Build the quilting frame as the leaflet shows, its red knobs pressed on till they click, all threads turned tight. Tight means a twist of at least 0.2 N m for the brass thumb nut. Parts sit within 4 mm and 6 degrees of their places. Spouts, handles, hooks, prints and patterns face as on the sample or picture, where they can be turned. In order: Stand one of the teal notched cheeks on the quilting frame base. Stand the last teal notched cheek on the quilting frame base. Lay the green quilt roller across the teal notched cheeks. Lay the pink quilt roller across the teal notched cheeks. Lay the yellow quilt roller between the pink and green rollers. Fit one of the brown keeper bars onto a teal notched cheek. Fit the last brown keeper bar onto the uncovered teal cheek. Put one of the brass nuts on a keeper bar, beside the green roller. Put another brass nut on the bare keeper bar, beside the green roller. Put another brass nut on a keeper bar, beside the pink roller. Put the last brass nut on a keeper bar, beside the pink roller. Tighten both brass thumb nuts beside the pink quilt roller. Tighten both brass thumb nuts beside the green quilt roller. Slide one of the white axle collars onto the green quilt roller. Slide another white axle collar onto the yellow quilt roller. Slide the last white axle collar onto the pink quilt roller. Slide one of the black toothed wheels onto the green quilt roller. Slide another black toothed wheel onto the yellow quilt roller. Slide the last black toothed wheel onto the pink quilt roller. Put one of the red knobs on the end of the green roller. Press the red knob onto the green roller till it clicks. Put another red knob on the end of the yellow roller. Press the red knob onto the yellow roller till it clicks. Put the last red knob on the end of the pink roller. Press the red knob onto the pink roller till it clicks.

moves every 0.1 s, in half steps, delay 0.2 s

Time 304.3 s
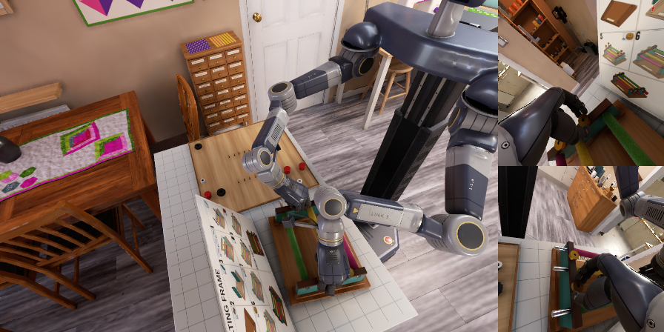C549 R523681363501600500594499466021t515529625i524565626m507565626r491540565l478539560e520629442 L534681304500600500500500600021t515471624i524436626m506435626r491460566l479461560e610646317

R501498503500592500500t502519494i499489497m499489496r500500497e480504588 L501498503500592500500t501482494i499510497m500509497r500500497l501500497e578500476
R501498503497594501500r500500497l501500498 L503498504500594500500t500481493i499511496m500510496r500500497
R501498503497590501500m500490496l500500498e488476561 L501498503500588500500r500500497l500500498
R501498503498582499500r499500497l500500498 L501498503500582500500t500482494i498511497r500500497l500500498
R501498503499576497500 L502498501500576500500t500481494i498510497l500500498
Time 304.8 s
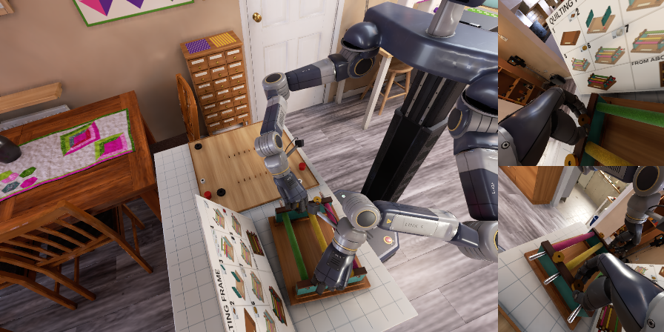C549 R523681364499600500542500409018t514531624i524564625m505563625r491540561l479540556e514628464 L534681304500600500571500571018t516469624i524438625m506436625r490460561l479461555e631647311

R501498503501574498500r500501497l500501498e498490504 L502498501500572500500r500499497l500499498
R501498503500574500500e502512492 L502498501502574501500e510480489
R502498501500576500500 L502498501502574501500
R500498500500580500500t503519494r499501499l500501498 L501498503500578500500m499509497r499499499l500499499
R499498502500586500500 L501498503500586500500e459484498
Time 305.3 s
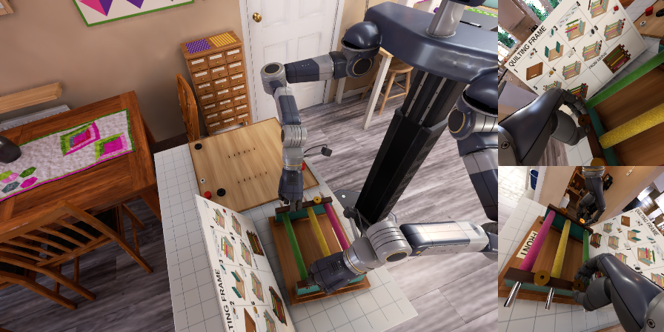C549 R523681364500600500480500402018t514531624i525563625m506563625r490541558l479541553e513625467 L534681304500600500599500514018t516470624i524438625m507436625r491459557l479460553e637645310

R499498502500592500500 L501498503500592500500
R499498502500598500500t504519494m500491497r500502499e519506416 L501498503499596502500t500482494i499509497r500499499l500499499
R499498502499594502500 L500498504499594502500
R499498502501576503500t504518494m500492497 L500498504500576500500
R498498504502554501500t502512496i498494498m500495498e520504450 L500496504500554500500t500488497i499506499m500505498
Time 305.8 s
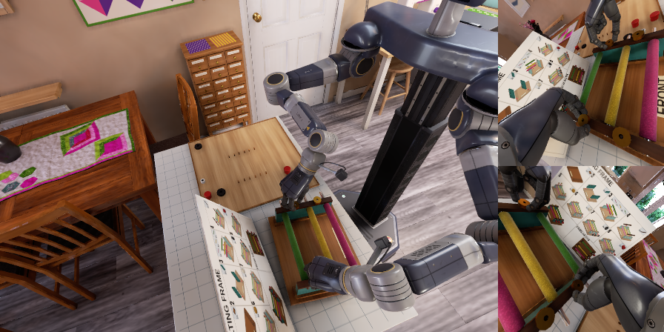C549 R523681364501600500414501449018t514531624i524563625m506563625r490542556l478542551e516627451 L535681304500600500578500438018t516470624i524438625m506436625r490458556l478459552e625640309

R498498504500528500500t500503499i500499499m500499499r500499500 L500496504500528500500t500497500i499501500m500501500
Rt500499500i500501500m500501500 Lt500501500i500499500m500499500
Rt500499500i500503500m500503500 Lt500502500i500498500m500497500
Rt501498500i500504500m500504500 Lt499503500i500496500m500496500
Rt500496500i500506500m500505500r500500501l500500501 Lt499504500i500494500m500495500r500501501l500501501
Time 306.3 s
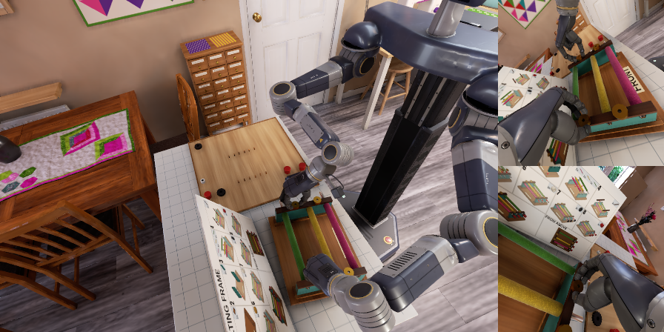C549 R523681363500600500401500488021t514528624i525564625m506563625r490542556l478542551e520628440 L534681304500600501545501411021t516472625i524437626m506436625r490458556l478458551e611634312

Rt501496500i500504500m500504500r500498503l500499504 Lt499504500r500503503l500500503
Rm500503500r500499506l500499503 Lt499502500i500496500r500502506l500501504
Rr500499504l501498505 Ll501502506
Rl500500503 Lr500500503
Rr500500502l500500503 Lr500500502l500500502
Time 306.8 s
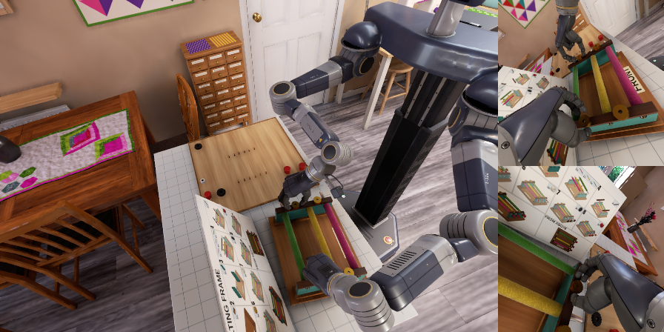C549 R523681364500600500401500488031t515523624i524570625m506569625r490541559l478541554e520628440 L534681304500600501546501411031t515477625i524431626m506430625r490460559l478459554e611634312

Rl500500502 Lr500500502l500500502
Rr500500502 Lr500500502
Rr500500502 Lr500500502
Rr500500502l501500501 Lr500500502
R501498503500494500500r500500502 L503498504499494502500
R501498503500474500500l501499501 L501498503497474501500
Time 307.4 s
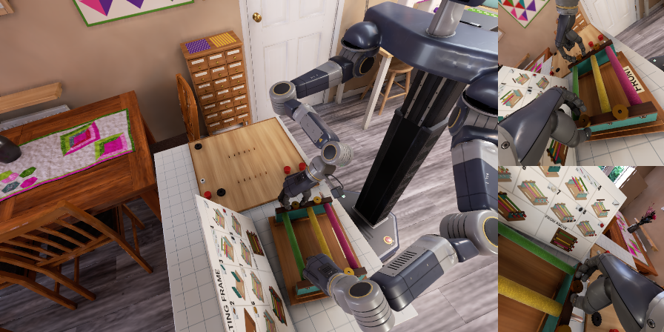C549 R523681364500600500401500488032t515523624i524570625m506570625r490540564l478540559e520628440 L534681304500600501546501411032t515477625i524429626m506430625r490460565l478460559e611634312

R501498503500450500500e480490546 L501500503498450499500l501501500e553520488
R500498504500426500500 L502500505500426500500
R502498505498408499500e475488583 L502498505500410500500
R503498504498404499500 L502496505500404500500
R501498503498408499500 L500496504502408501500
